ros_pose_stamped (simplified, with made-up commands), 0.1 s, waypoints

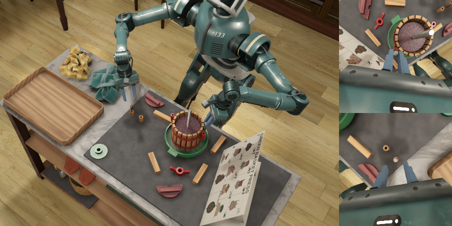R 531 -110 133, 12 32 -94, 93 -36 0, 40. L 441 296 252, 28 -19 -94, -59 -81 -1, 13. Base. Camera 1269 833 1594, -44 -41 -80, -71 70 4
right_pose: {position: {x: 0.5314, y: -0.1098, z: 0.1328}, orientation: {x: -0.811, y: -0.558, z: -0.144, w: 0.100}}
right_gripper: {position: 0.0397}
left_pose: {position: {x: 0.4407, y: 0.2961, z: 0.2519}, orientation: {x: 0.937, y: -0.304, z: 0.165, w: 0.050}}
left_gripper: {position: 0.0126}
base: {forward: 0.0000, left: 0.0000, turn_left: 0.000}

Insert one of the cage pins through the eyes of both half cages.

right_pose: {position: {x: 0.5312, y: -0.1104, z: 0.1331}, orientation: {x: -0.808, y: -0.562, z: -0.144, w: 0.101}}
left_pose: {position: {x: 0.4401, y: 0.2935, z: 0.2429}, orientation: {x: 0.937, y: -0.304, z: 0.165, w: 0.050}}
left_gripper: {position: 0.0000}
base: {forward: -0.0006, left: -0.0002, turn_left: 0.000}
